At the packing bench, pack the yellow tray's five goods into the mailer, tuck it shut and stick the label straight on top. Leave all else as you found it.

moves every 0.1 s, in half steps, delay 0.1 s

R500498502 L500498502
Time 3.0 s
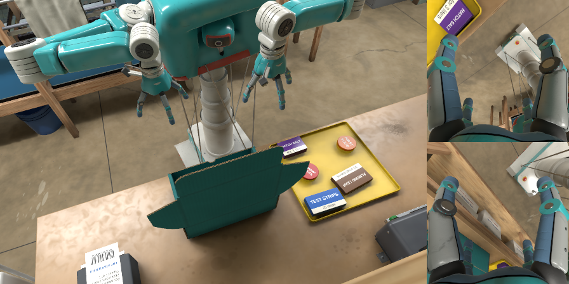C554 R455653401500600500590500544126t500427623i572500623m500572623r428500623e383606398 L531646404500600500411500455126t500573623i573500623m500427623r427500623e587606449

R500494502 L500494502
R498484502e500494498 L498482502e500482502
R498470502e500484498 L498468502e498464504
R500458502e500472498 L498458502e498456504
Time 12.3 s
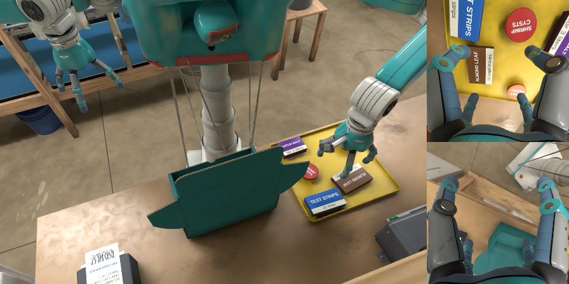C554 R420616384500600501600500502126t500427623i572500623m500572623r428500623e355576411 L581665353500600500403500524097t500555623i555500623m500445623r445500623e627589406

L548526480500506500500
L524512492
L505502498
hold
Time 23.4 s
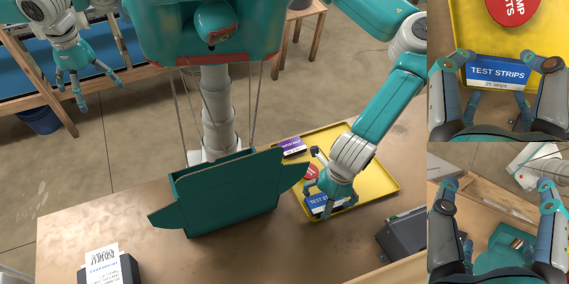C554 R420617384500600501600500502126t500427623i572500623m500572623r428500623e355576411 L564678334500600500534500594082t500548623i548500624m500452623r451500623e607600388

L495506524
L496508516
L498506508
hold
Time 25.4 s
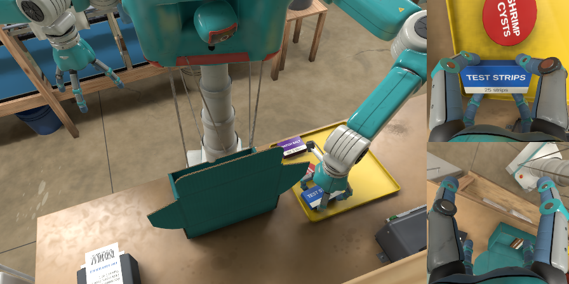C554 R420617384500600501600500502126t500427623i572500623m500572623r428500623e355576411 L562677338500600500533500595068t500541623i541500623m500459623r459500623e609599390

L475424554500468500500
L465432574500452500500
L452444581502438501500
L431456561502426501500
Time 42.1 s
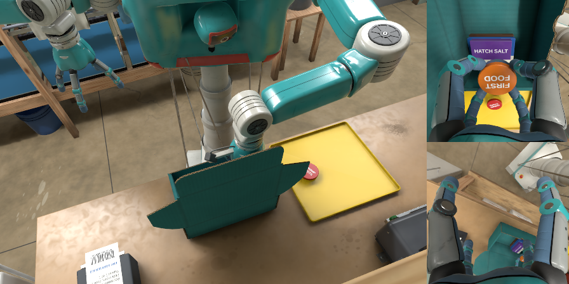C554 R420616384500600501600500502126t500427623i572500623m500572623r428500623e355576411 L509656343500600501410500544049t500530623i531500623m500468623r469500623e579594374

L408516456
L426538465
L454558477
L480574490
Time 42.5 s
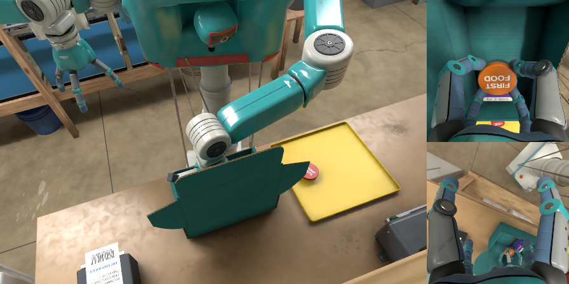C554 R420616384500600501600500502126t500427623i572500623m500572623r428500623e355576411 L491662335500600500410500545049t500530623i531500623m500468623r469500623e554597373

L496576498
L500568500
L500550500
L502530501
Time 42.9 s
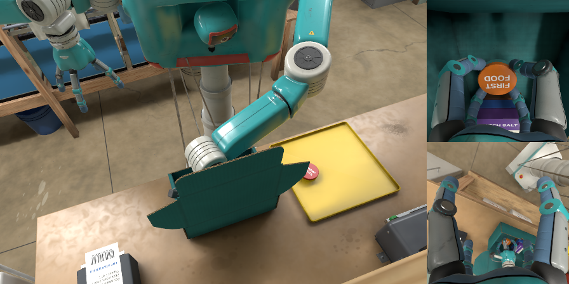C554 R420616384500600501600500502126t500427623i572500623m500572623r428500623e355576411 L489678334500600500410500544049t500530623i531500623m500468623r469500623e546605376

L501512503
L502502501
hold
hold
L500498500
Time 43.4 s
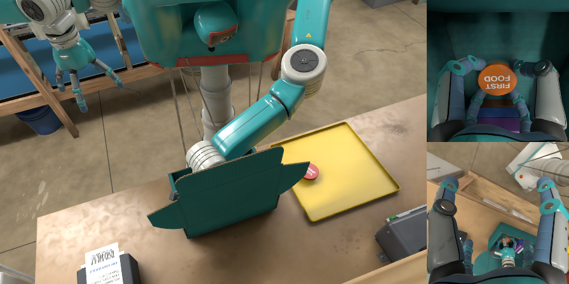C554 R420616384500600501600500502126t500427623i572500623m500572623r428500623e355576411 L489681334500600500410500545049t500530622i531500622m500468623r469500623e545608377

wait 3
Lt500494499i491501498m501511497r509501498
Lt500497499i496500499m500505499r504500499
Lt500501500i501500500m500499500r499500500
Lt500502500i502500500m500498500r498500500
Lt500503500i503500500m500497500r497500500
Lt500504500i504500500m500496500r496500500
Lt500506500i505500500m500495500r495500500
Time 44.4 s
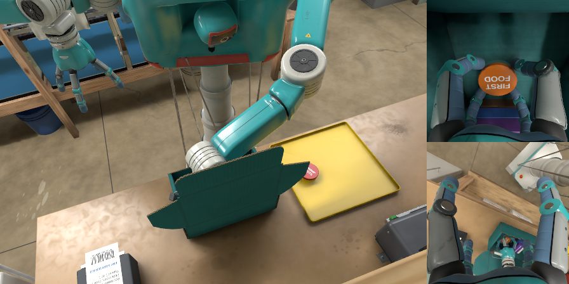C554 R420616384500600501600500502126t500427623i572500623m500572623r428500623e355576411 L489681333500600500410500544053t500533623i533500623m500466623r467500623e545608377

hold
Li503500500r497500500
hold
L501494503
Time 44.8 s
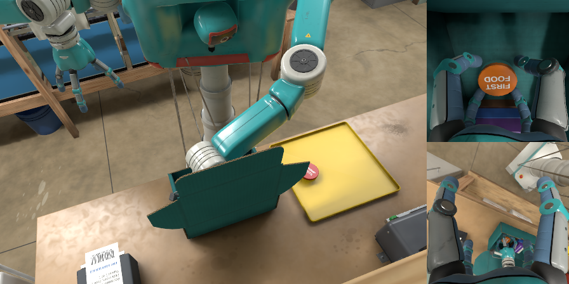C554 R420616384500600501600500502126t500427623i572500623m500572623r428500623e355576411 L489681333500600500410500544063t500538623i538500623m500462623r462500623e545608377

L501474503
L501448503
L506420505
L514400507t500502500i502500500m500498500r498500500
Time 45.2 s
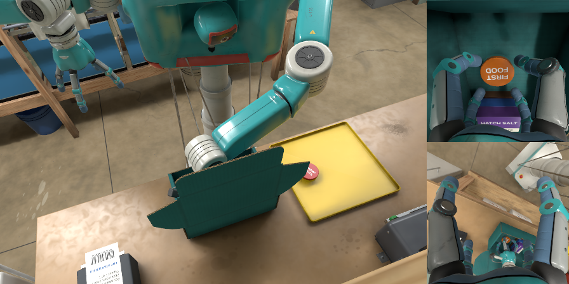C554 R420616384500600501600500502126t500427623i572500623m500572623r428500623e355576411 L490671334500600500410500544063t500539623i538500623m500461623r462500623e549602375

L544412520
L581438534
L609466546
L618488551
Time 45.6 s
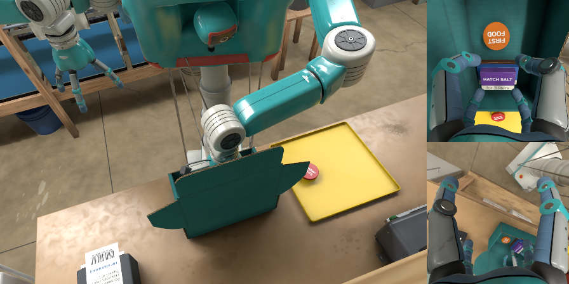C554 R420616384500600501600500502126t500427623i572500623m500572623r428500623e355576411 L505657340500600499410500544067t500540623i540500623m500460623r460500623e571594373

L621500554503500499500
L621502554
L621506550
L619514544
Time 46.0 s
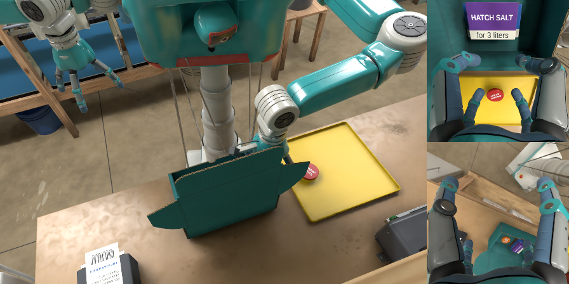C554 R420616384500600501600500502126t500427623i572500623m500572623r428500623e355576411 L532658350500600500410500544067t500540623i540500623m500460623r460500623e598592381

L613530534
L602542525
L580542514
L557534506
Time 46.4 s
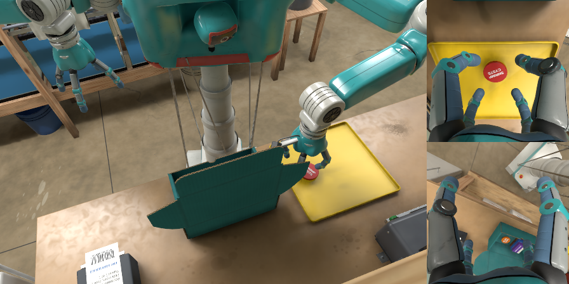C554 R420616384500600501600500502126t500427623i572500623m500572623r428500623e355576411 L554666355500600500410500544067t500540623i540500623m500460623r460500623e615594393

L530520502
L511506501
hold
L499498502
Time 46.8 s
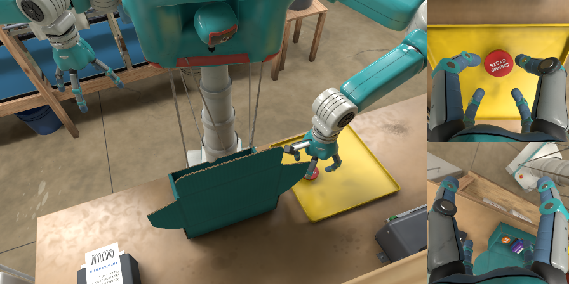C554 R420616384500600501600500502126t500427623i572500623m500572623r428500623e355576411 L558669355500600500410500544067t500540623i540500623m500460623r460500623e617595395

hold
L496516503
L496538504
L498548504
L499546502
